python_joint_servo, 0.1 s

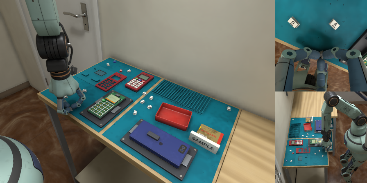R joints -17 35 139 -34 2 141, 290 98 6, 0 1 -100, -1 -100 -1, 9, tips 0 -12 133, 11 6 133, -12 6 133. Torso joints 310. Base. Camera 34 -376 471, 66 44 -61, 58 -81 4
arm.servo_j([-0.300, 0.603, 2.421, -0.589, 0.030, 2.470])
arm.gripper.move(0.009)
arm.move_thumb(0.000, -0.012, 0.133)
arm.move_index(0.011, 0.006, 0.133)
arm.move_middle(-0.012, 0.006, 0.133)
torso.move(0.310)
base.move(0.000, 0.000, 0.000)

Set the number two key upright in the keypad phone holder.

arm.servo_j([-0.296, 0.561, 2.428, -0.424, 0.061, 2.292])
arm.gripper.move(0.000)
arm.move_thumb(0.000, -0.009, 0.130)
arm.move_index(0.006, 0.004, 0.129)
arm.move_middle(-0.005, 0.003, 0.129)
